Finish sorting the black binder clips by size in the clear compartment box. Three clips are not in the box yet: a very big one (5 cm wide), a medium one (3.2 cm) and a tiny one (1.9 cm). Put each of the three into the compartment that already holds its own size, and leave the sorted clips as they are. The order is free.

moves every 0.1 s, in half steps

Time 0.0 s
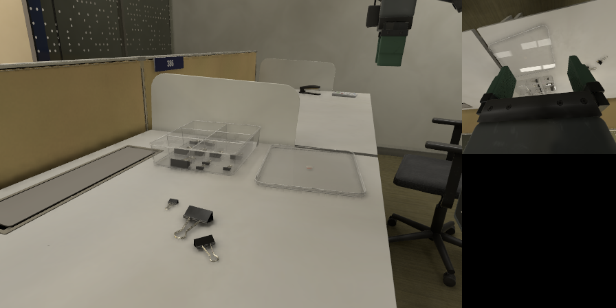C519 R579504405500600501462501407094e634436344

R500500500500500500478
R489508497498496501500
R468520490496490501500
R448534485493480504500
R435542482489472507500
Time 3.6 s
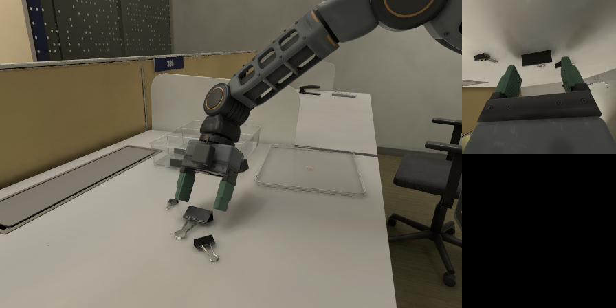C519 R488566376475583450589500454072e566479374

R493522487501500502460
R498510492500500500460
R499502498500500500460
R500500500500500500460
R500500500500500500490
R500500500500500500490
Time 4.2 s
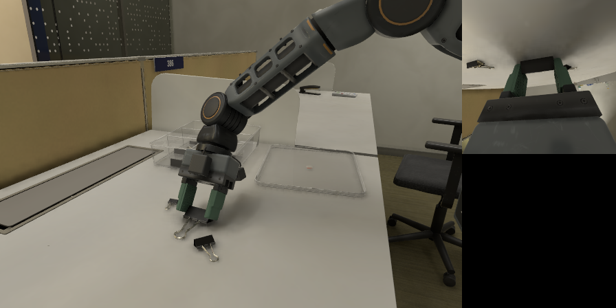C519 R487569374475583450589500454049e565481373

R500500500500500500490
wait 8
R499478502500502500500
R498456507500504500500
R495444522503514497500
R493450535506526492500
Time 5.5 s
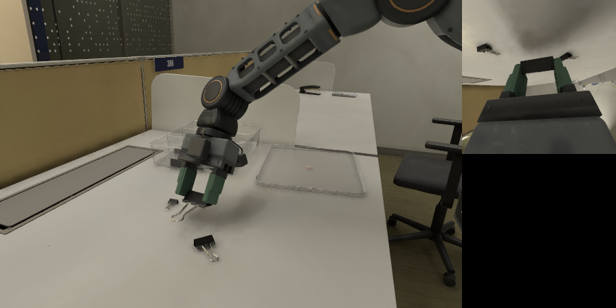C519 R486560378472584454585499448049e567477373

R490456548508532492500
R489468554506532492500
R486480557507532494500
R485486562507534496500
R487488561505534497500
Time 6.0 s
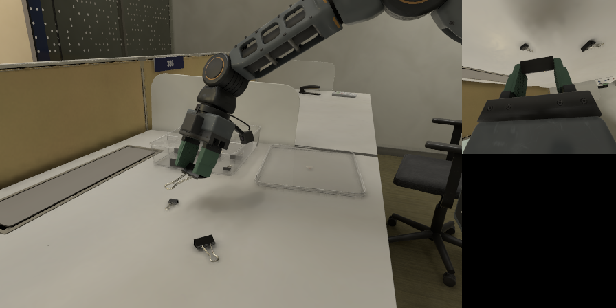C519 R483554392465588468566499424049e570474376

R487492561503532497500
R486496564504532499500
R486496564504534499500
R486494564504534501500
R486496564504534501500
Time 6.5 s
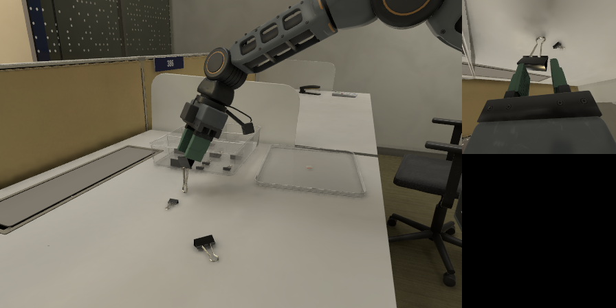C519 R480552410459589483539500408040e570477380

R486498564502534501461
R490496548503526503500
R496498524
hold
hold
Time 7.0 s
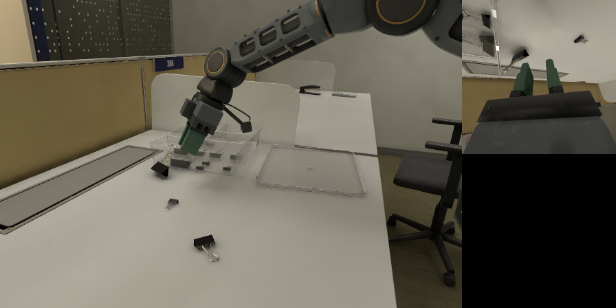C519 R478551418455589491525502403022e569480383

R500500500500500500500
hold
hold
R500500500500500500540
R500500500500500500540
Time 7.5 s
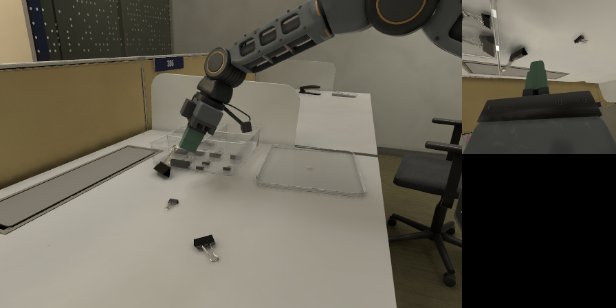C519 R478551418455589491525503403000e569480383

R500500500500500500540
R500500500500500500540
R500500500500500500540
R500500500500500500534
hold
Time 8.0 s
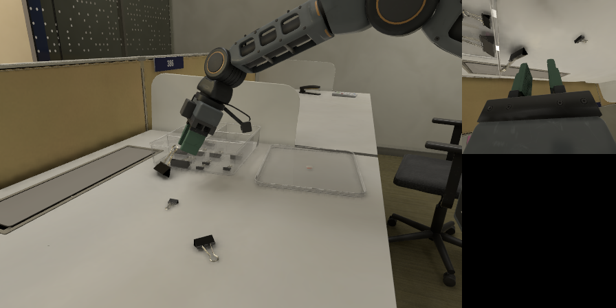C519 R478551418455589491525503403035e569480383

hold
hold
hold
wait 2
R492506502500512500500
R485514506501522498500
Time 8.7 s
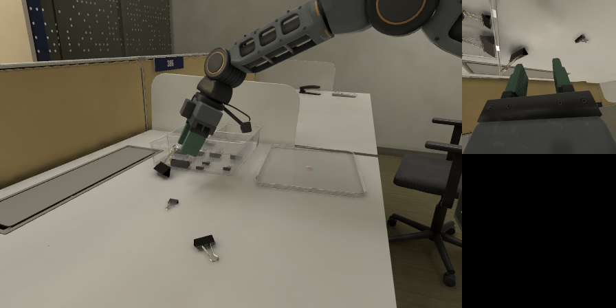C519 R477552418455589492522502402046e569480382

R483516506503530497500
R487512505503534497500
R491506504504536499500
R491506504504538501500
R493506506503538503500
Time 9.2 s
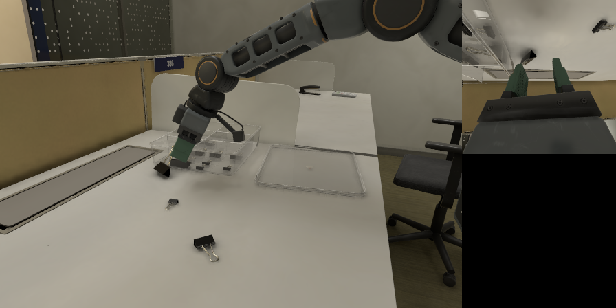C519 R474555419456590509491505401046e567482379

R493506506503536503500
R493506504503536503500
R491506504503536505500
R493506506504536507500
R493506504504536509500
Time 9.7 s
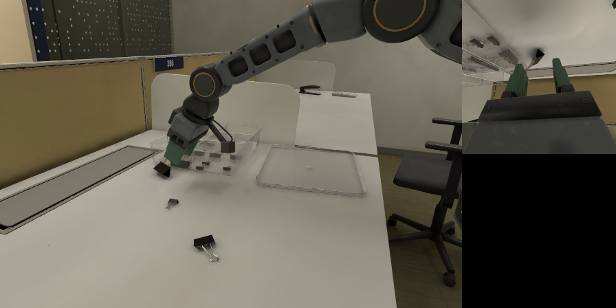C519 R472556421458587525459506409046e565483376

R493508504504536509500
R491506506505536511500
R491506504503534512500
R493506504504534514500
R493504506504534515500
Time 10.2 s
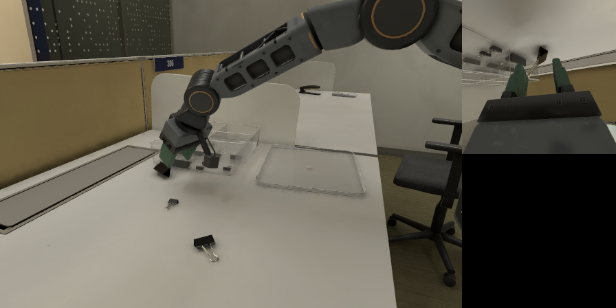C519 R470558422460581542432504427046e563485373

R493504504504530515500
R496504501503520510500
hold
R501498502
hold
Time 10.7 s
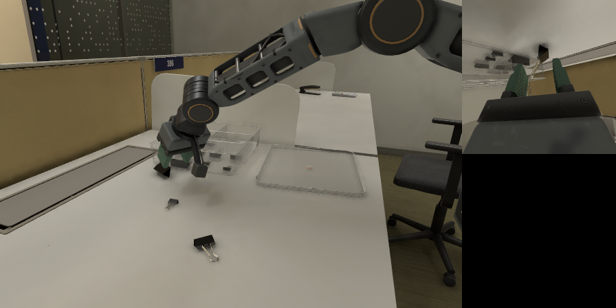C519 R469559423461578549422500438046e561487372

R499500502
R493512506
R489522513
R486530518
R484528519
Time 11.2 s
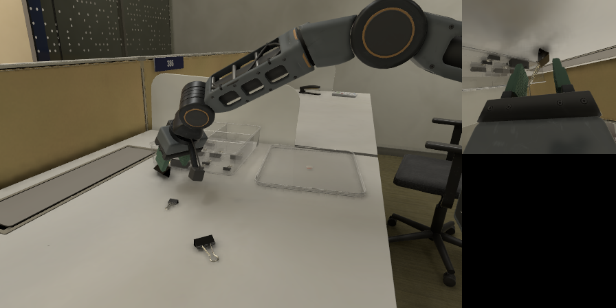C519 R467562425461578549422500438046e560493373

R487524514
R490516509500500500476
R487502499
R481494492
R480488495
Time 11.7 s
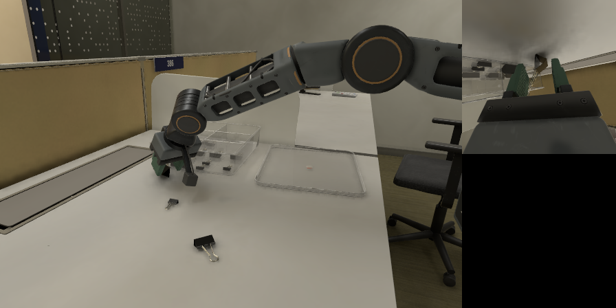C519 R463565426461578549422500438038e558502374

R484484502
R491484506
R494486508
R497492505
hold
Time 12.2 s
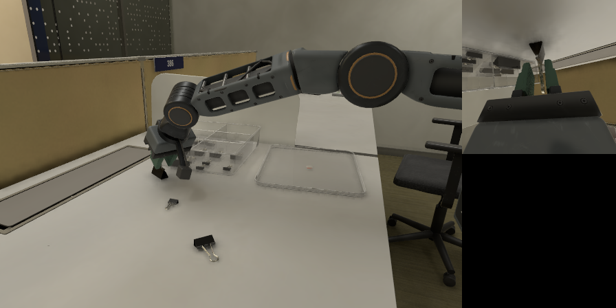C519 R460562428461578549422500438022e557506374

R500498500
R500500500500500500478
hold
hold
hold
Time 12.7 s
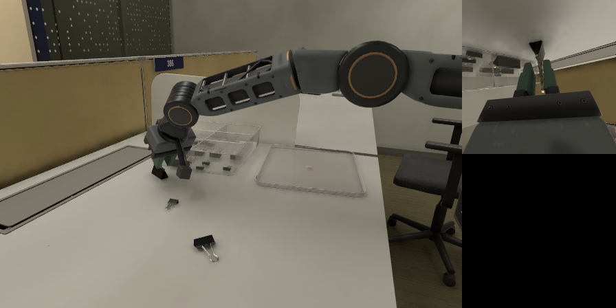C519 R460562428461578549422500438014e557506374

hold
hold
hold
hold
R507484494
R514470484498498501500
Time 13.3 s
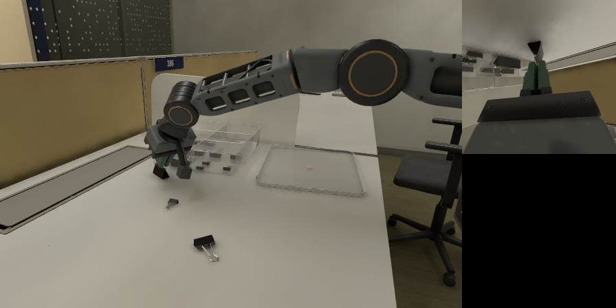C519 R461561427461578549422500438004e558504374

R524466467488492503500
R534476456479484506500
R537482453475480507500
R537488453473480507500
R537494451473478509500
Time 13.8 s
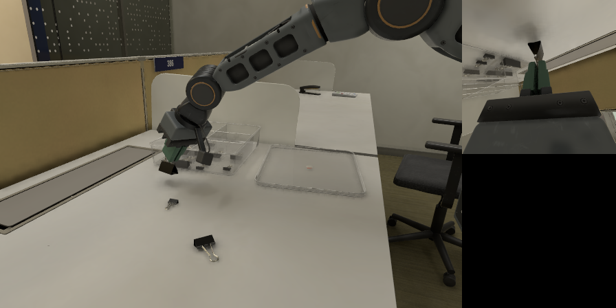C519 R469555416452582530431485429004e565480373

R539496451474478511500
R537498453474480511500
R535500452474480513500
R535500452477478514500
R537498453477478514500
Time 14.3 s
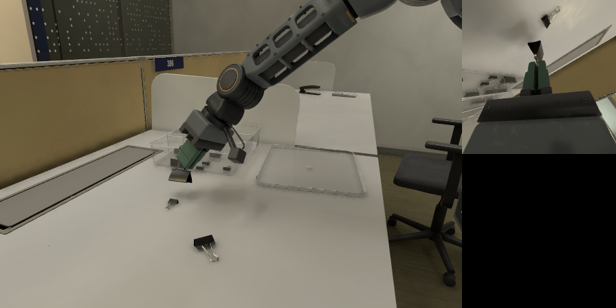C519 R479555403440580501448462424004e573468374

R535496454477478514500
R535496452477480516500
R537500451476480519500
R535504452476480519500
R534510456478482520500
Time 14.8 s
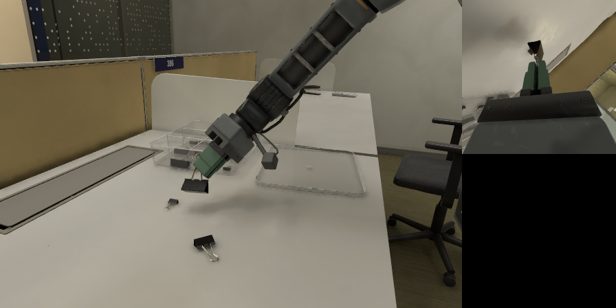C519 R489555390431567473470440426004e578464375

R535516458480482520500
R530526463484486517500
R523534471488492511500
R516532481
R508524492498498501514
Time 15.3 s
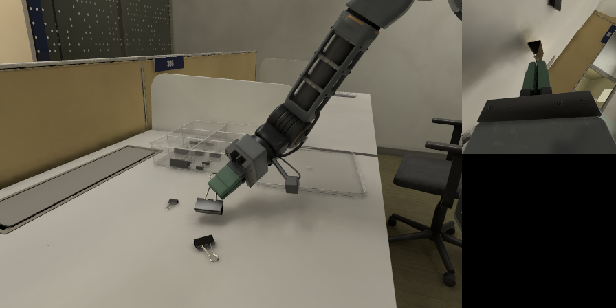C519 R495561382426554459485428432004e576467378

R503512497
hold
hold
hold
hold
